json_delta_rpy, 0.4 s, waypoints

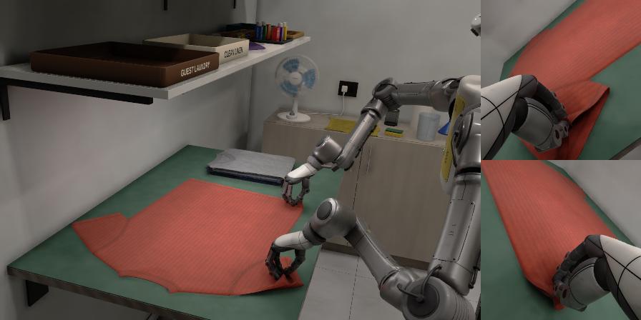R 578 -211 15, 1 1 -100, 82 57 1, 0, tips 19 50 129, 24 61 133, 6 63 133, -11 64 131. L 478 255 15, 1 0 -100, -100 0 -1, 0, tips 19 -49 129, 24 -63 133, 6 -64 133, -11 -66 131. Base. Camera 227 1342 720, 33 -88 -33, -93 -37 6

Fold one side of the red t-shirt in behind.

{"right": {"position": {"x": 3.3, "y": 2.7, "z": -0.6}, "thumb": {"thumb_x": -1.3, "thumb_y": 2.1, "thumb_z": 0.6}, "index": {"index_x": -0.1, "index_y": -5.1, "index_z": -0.8}, "middle": {"middle_x": -0.1, "middle_y": -2.9, "middle_z": 0.4}, "ring": {"ring_x": 0.0, "ring_y": -4.1, "ring_z": 0.0}}, "left": {"position": {"x": 3.7, "y": 0.4, "z": -0.7}, "thumb": {"thumb_x": -0.1, "thumb_y": -10.2, "thumb_z": -3.4}, "index": {"index_x": -1.0, "index_y": 10.4, "index_z": -2.8}, "middle": {"middle_x": 0.0, "middle_y": 5.6, "middle_z": -0.8}, "ring": {"ring_x": 0.0, "ring_y": 4.2, "ring_z": 0.0}}, "base": {"forward": 0.1, "left": 0.0, "turn_left": 0.0}}
